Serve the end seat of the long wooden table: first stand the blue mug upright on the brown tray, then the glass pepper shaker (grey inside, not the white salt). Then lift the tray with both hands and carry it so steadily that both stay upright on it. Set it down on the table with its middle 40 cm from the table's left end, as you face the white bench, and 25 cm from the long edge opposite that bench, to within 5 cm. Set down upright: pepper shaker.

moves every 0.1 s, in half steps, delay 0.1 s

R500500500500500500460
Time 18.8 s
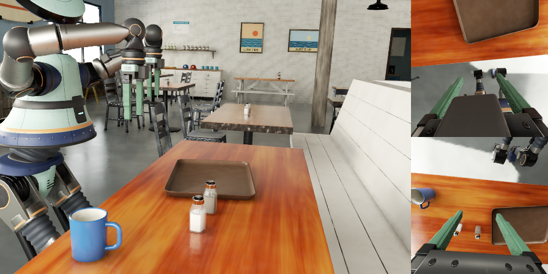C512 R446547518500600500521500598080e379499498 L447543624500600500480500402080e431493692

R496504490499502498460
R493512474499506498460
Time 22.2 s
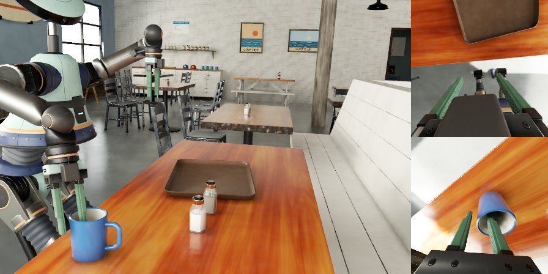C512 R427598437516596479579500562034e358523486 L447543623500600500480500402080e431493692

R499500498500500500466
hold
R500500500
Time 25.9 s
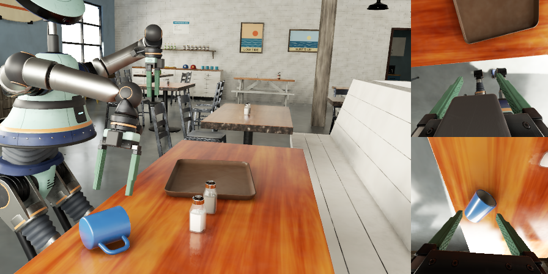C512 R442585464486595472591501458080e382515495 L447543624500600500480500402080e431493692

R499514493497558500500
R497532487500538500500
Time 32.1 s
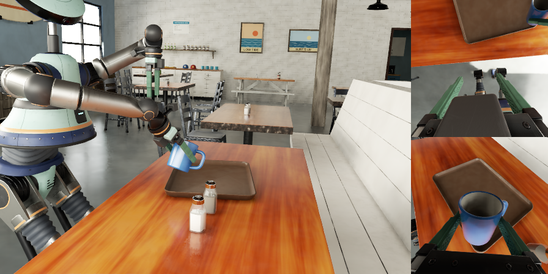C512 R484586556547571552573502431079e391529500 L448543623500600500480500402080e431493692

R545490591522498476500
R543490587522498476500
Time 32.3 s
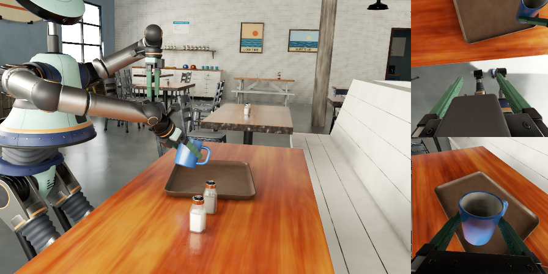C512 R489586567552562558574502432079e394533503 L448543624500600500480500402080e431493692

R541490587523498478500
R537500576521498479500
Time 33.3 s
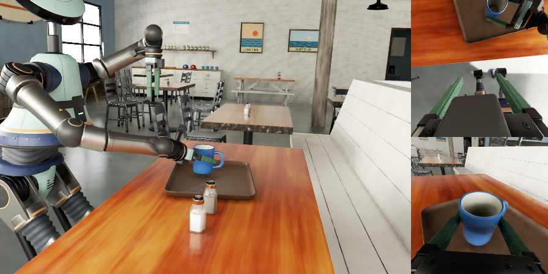C512 R501599593561536570575500434079e400561524 L448543624500600500480500402080e431493692

hold
hold
R500500500
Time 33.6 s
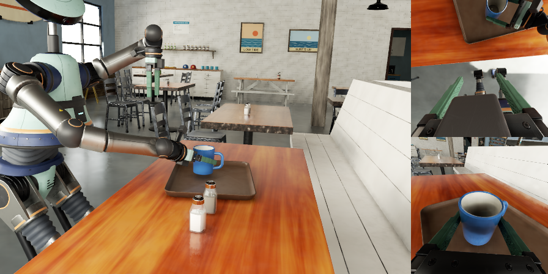C512 R501599593561536570575500434079e400561524 L448543624500600500480500402080e431493692

R500506500
R500508500
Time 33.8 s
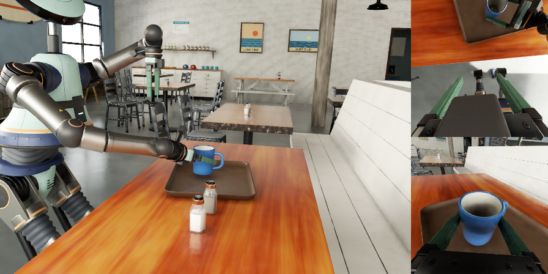C512 R501599593561536570575500434079e400562524 L448543624500600500480500402080e431493692

R500508500
R499508498
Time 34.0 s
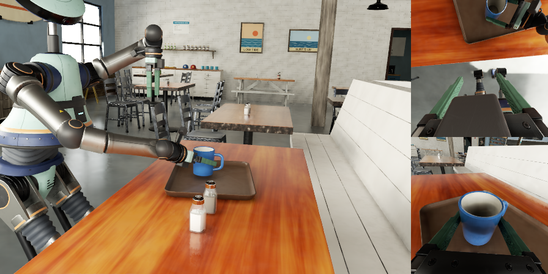C512 R501600593561536570575500434079e400562524 L448543624500600500480500402080e431493692

R499508498
R500508500
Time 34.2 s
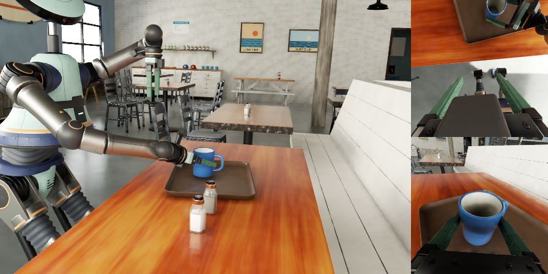C512 R501602592561536570575500434079e400563525 L448543624500600500480500402080e431493692

R500508500
R500510500
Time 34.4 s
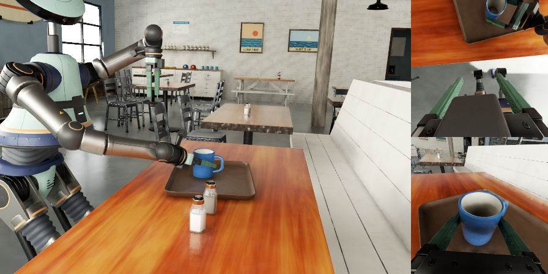C512 R501603593561536570575500434079e400564526 L448543624500600500480500402080e431493692

R500510500500502500510
R500500500500500500500
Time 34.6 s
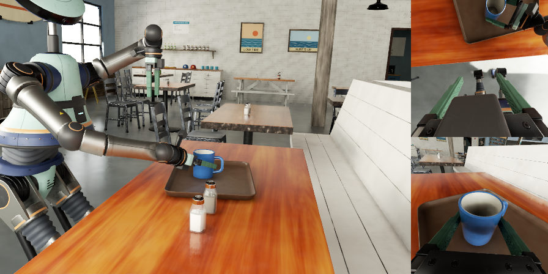C512 R501603593562535570575500434080e400565526 L447543624500600500480500402080e431493692

hold
hold
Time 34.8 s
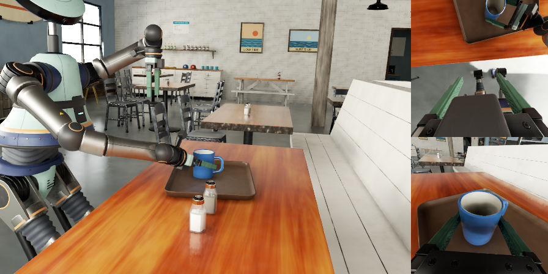C512 R501603593562535570575500434080e400565526 L448543623500600500480500402080e431493692

hold
hold
hold
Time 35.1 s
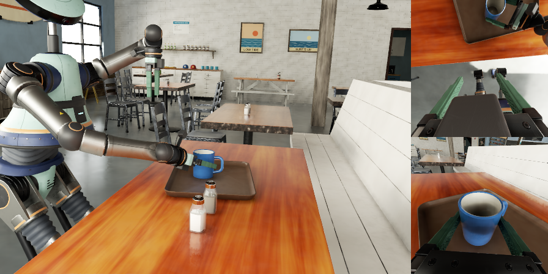C512 R501603593561535570575500434080e400564526 L447543624500600500480500402080e431493692

R490492488
R478484474
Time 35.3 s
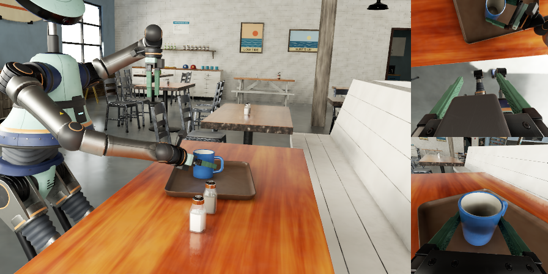C512 R501603593561535571575500434080e400564526 L448543624500600500480500402080e431493692

R467474462
R463460460
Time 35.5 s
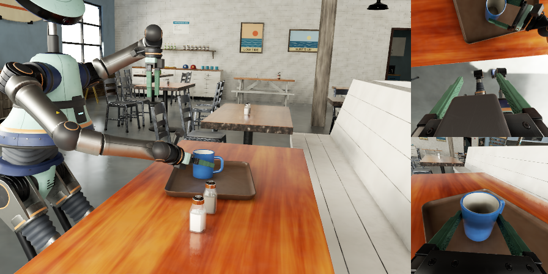C512 R498601589562536570575500434080e398563522 L447543623500600500480500402080e431493692

R470438468
R479424479
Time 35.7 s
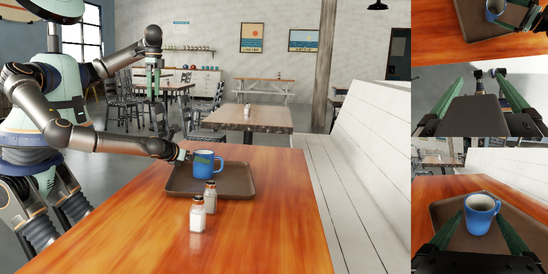C512 R494595585562536570575500434080e395560515 L448543624500600500480500402080e431493692

R487424485
R492434491
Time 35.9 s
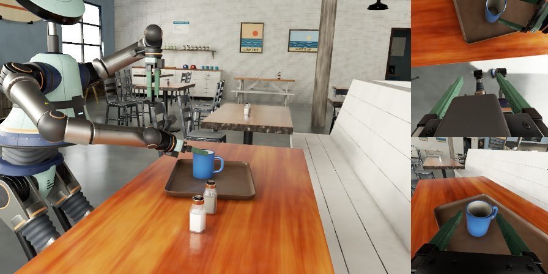C512 R492586582562535570575500434080e393554509 L447543624500600500480500402080e431493692

R495450494
R496466495
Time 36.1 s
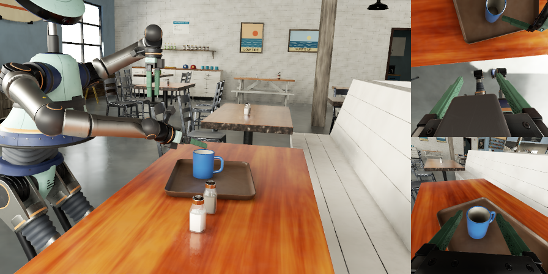C512 R492579581562535570575500434080e393549506 L447543624500600500480500402080e431493692

R497482500
hold
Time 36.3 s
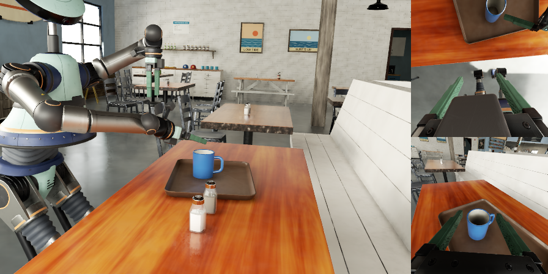C512 R491576581562535570575500434080e393546505 L447543624500600500480500402080e431493692

R500500500
hold
hold
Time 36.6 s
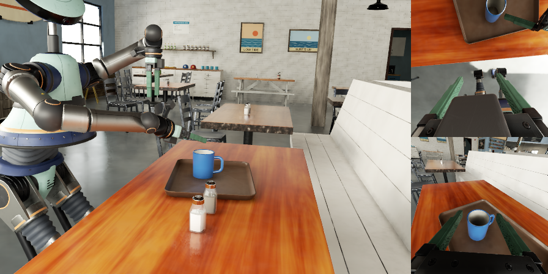C512 R491576581562535570575500434080e393546505 L448543624500600500480500402080e431493692

R504500486498502501500
R509498450498510504500e485496486
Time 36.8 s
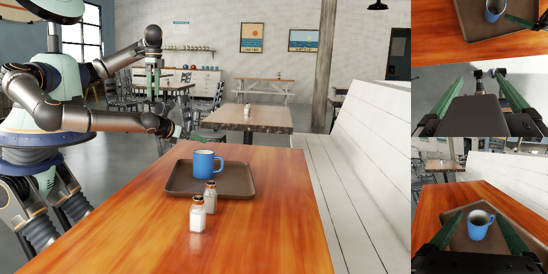C512 R491576581562536570575500434080e393546505 L447543624500600500480500402080e431493692

R517496401498522507500e469496474
R520494355495532510500e457496466
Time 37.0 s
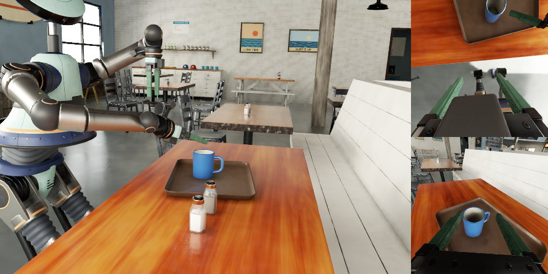C512 R493576570566538565569501428080e389545502 L448543624500600500480500402080e431493692

R517492318492542512500e445494461
R509488296492550512500e439490460
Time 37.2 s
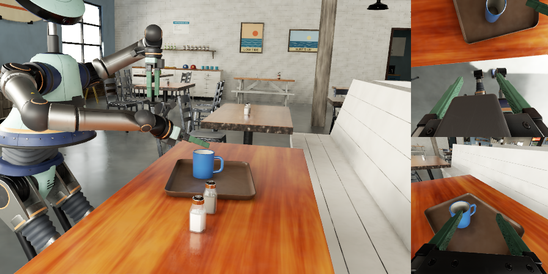C512 R495575556572541556561502421080e387545500 L448543624500600500480500402080e431493692

R496482294494552511500e439484463
R488480318494546508500e448484471
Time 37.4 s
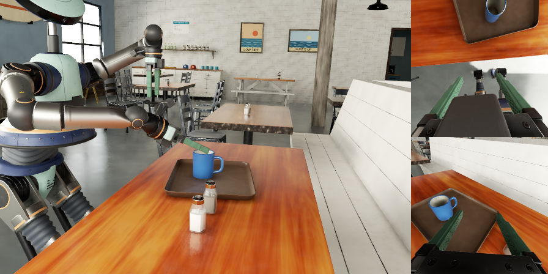C512 R495574533579546540544502410080e380544495 L447543624500600500480500402080e431493692

R485482360494536505500e459490480
R488490415497524503500e474494488
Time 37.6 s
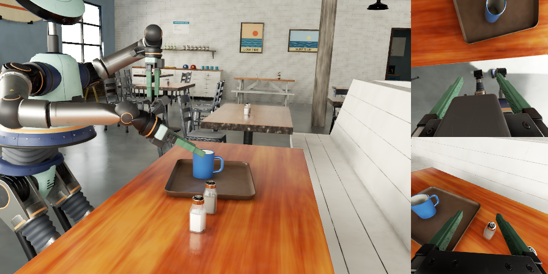C512 R493571511584550523527500404080e372542491 L447543624500600500480500402080e431493692

R495496467e492500497
R500498494
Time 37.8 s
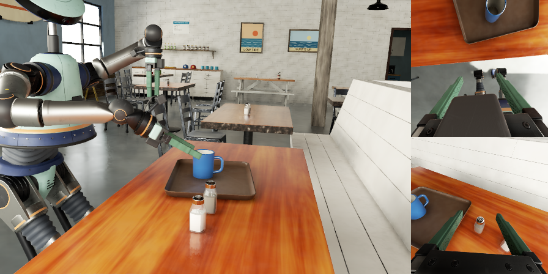C512 R492570507584550520522500403080e371541491 L447543624500600500480500402080e431493692

hold
hold
hold
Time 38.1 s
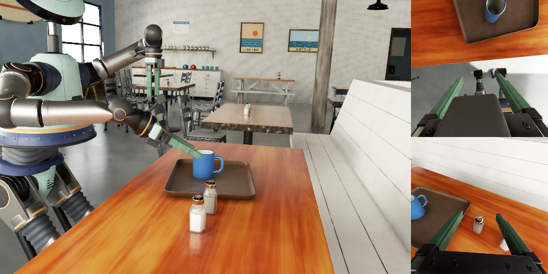C512 R492570507584550519522500403080e371542491 L447543623500600500480500402080e431493692

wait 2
R500500503
hold
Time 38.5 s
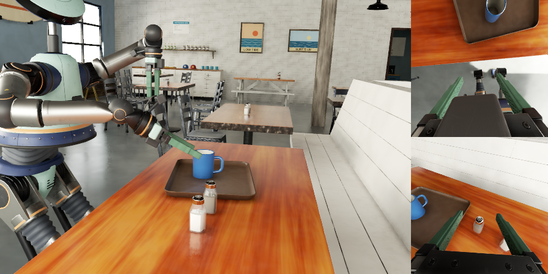C512 R492570507584550520522500403080e371542491 L447543623500600500480500402080e431493692

R501500502
hold
R500504500500500500490
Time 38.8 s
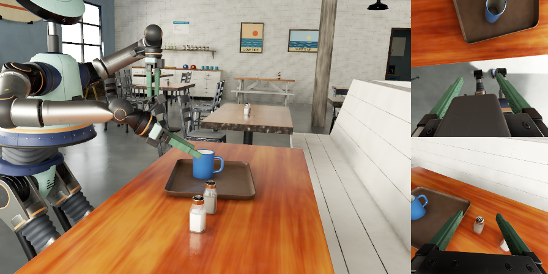C512 R492570507584550520522500403080e371542491 L447543624500600500480500402080e431493692

R500518500
R500534497
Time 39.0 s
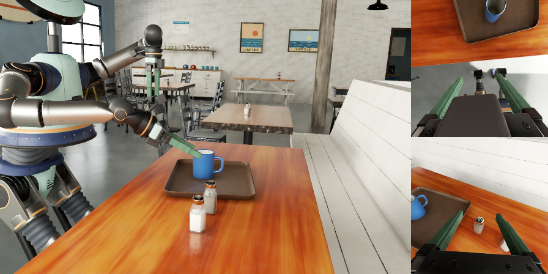C512 R493570507584550520523500403075e371542491 L447543624500600500480500402080e431493692

R502552499
R500564500
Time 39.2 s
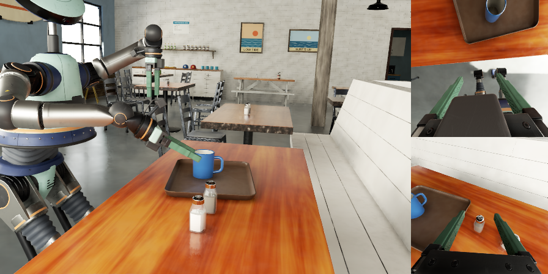C512 R493574507584550520522500403070e371543491 L447543624500600500480500402080e431493692

R500568500500502500500
R500564497
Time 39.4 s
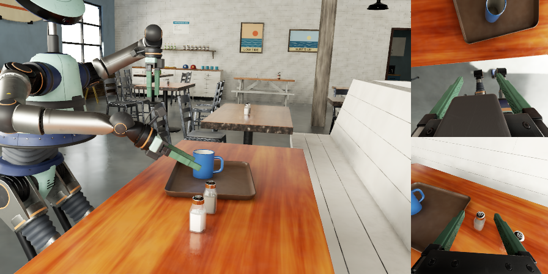C512 R493581507584550520523500403070e371546492 L448543624500600500480500402080e431493692

R500550500
R499534498
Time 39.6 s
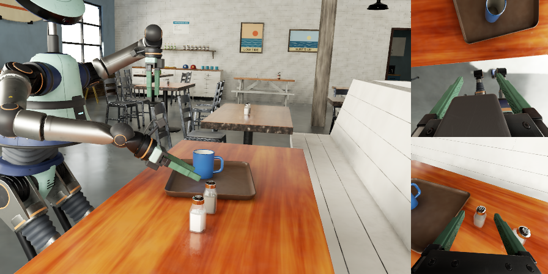C512 R493588507585550519522500402070e372548493 L447543624500600500480500402080e431493692

R500518500
hold
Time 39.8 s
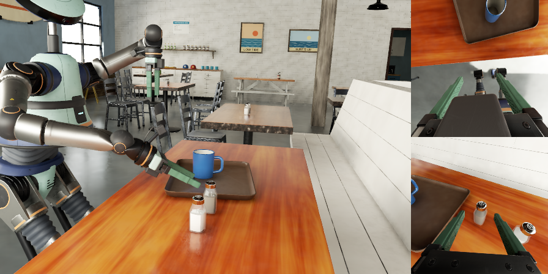C512 R492592507585550519522500402070e372550493 L448543624500600500480500402080e431493692

R500500500
hold
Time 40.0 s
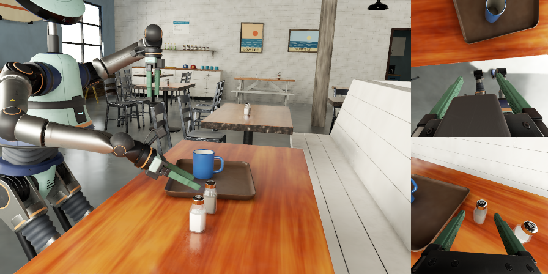C512 R492593507585550519522500402070e372551494 L448543624500600500480500402080e431493692

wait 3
R500498497
hold
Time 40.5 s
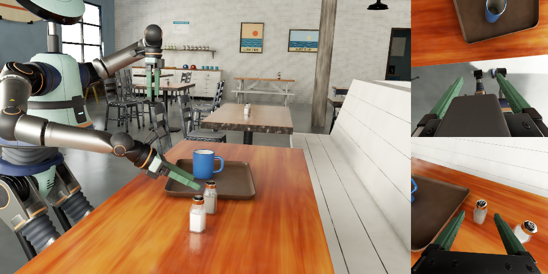C512 R492593507585550519522500402070e372550494 L448543624500600500480500402080e431493692

hold
hold
R511514501
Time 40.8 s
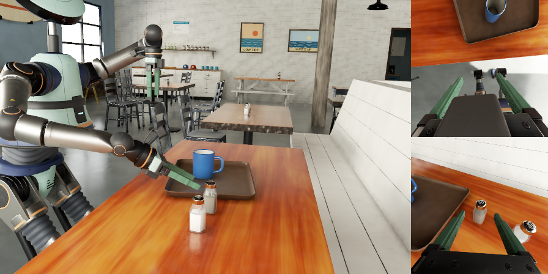C512 R492593507585550519522500402070e372550494 L447543624500600500480500402080e431493692

R524528500
R535538501
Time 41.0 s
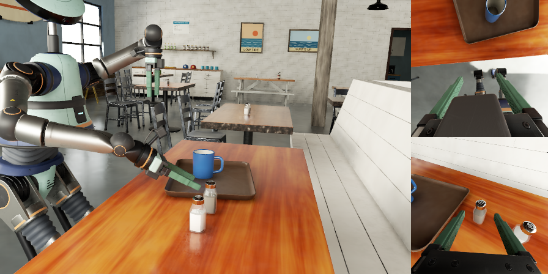C512 R493593507585550519522500402070e373551494 L447543624500600500480500402080e431493692

R542538503
R548536506
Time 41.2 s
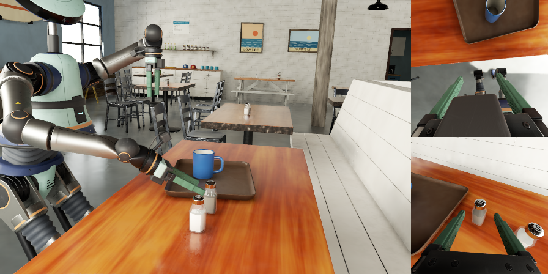C512 R497597507585550519522500402070e377554497 L448543623500600500480500402080e431493692

R546530508
R538522507
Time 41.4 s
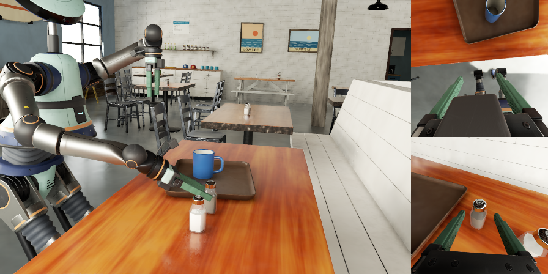C512 R502602508584550519522500403070e382557502 L447543624500600500480500402080e431493692

R528516505
R515508503
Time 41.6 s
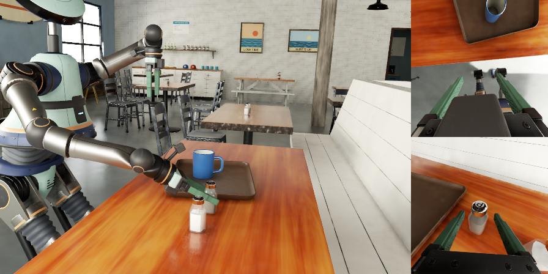C512 R507604509584550520522500403070e387559507 L448543624500600500480500402080e431493692

hold
hold
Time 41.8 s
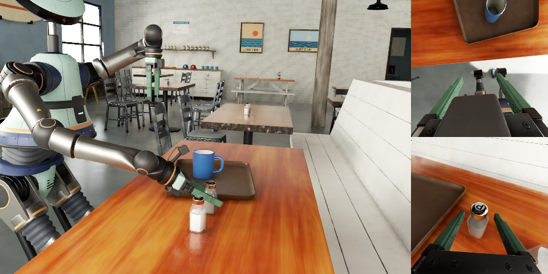C512 R508605509584550519522500403070e389559509 L448543624500600500480500402080e431493692

hold
R500500500500500500494
